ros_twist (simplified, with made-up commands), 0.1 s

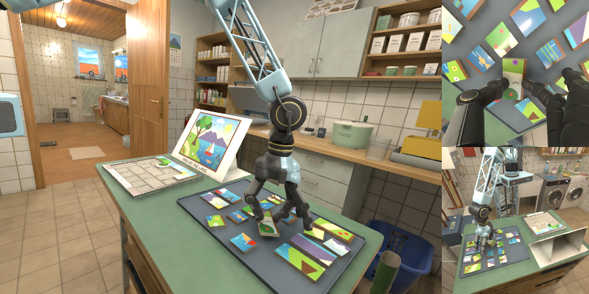R 532 -534 54, 0 0 -100, 49 -87 0, 24, tips 0 -24 176, 30 97 175, 0 23 178, -30 97 175. Base. Camera 29 -651 363, 84 48 -26, 51 -86 8

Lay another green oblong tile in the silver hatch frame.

twist: {linear: {x: -0.003, y: 0.178, z: 0.045}, angular: {x: 0.00, y: 0.00, z: 0.65}}
gripper: {position: 0.008}
thumb: {thumb_x: 0.000, thumb_y: 0.000, thumb_z: 0.000}
index: {index_x: 0.000, index_y: -0.019, index_z: 0.006}
middle: {middle_x: 0.000, middle_y: 0.000, middle_z: 0.000}
ring: {ring_x: 0.000, ring_y: -0.028, ring_z: 0.013}
cmd_vel: {linear: {x: 0.000, y: 0.000}, angular: {z: 0.00}}
